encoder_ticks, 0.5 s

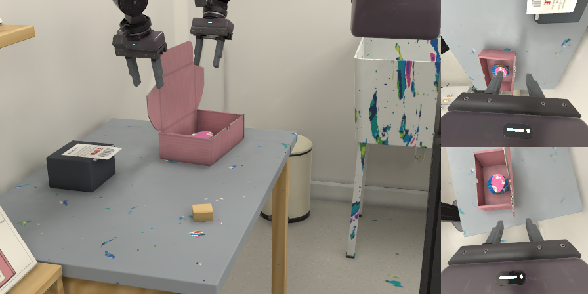R joints 102 44 -123 82 -47 31 -130, 570 -198 188, 3 46 -89, 100 -7 -1, 48. L joints 100 27 -113 71 -64 26 43, 592 128 210, -2 -27 -96, 100 -7 0, 50. Torso joints 809. Base. Camera -66 1453 576, 32 -88 -34, -94 -34 -2
3214,2551,649,2978,1519,2406,564,48,3182,2360,767,2853,1317,2343,2542,50,809,0,0,2048

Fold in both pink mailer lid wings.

3144,2510,658,2954,1570,2366,581,12,3121,2335,765,2829,1361,2304,2548,12,809,0,0,2048
